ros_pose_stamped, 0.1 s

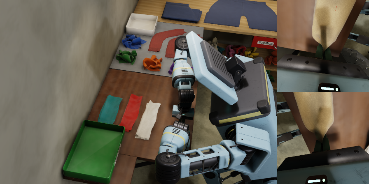R 326 -80 13, 0 8 -100, 100 0 0, 3. L 330 126 13, 1 -6 -100, -100 0 -1, 5. Base. Camera 337 1218 1387, 13 -74 -67, -98 -20 3
right_pose: {position: {x: 0.3257, y: -0.0799, z: 0.0127}, orientation: {x: -0.705, y: -0.708, z: -0.029, w: 0.026}}
right_gripper: {position: 0.0029}
left_pose: {position: {x: 0.3296, y: 0.1257, z: 0.0127}, orientation: {x: 0.706, y: -0.707, z: 0.026, w: 0.020}}
left_gripper: {position: 0.0045}
base: {forward: 0.0000, left: 0.0000, turn_left: 0.000}

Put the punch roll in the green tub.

right_pose: {position: {x: 0.3266, y: -0.0802, z: 0.0147}, orientation: {x: -0.705, y: -0.708, z: -0.029, w: 0.025}}
right_gripper: {position: 0.0000}
left_pose: {position: {x: 0.3296, y: 0.1257, z: 0.0147}, orientation: {x: 0.706, y: -0.707, z: 0.025, w: 0.021}}
left_gripper: {position: 0.0000}
base: {forward: 0.0001, left: 0.0000, turn_left: 0.000}
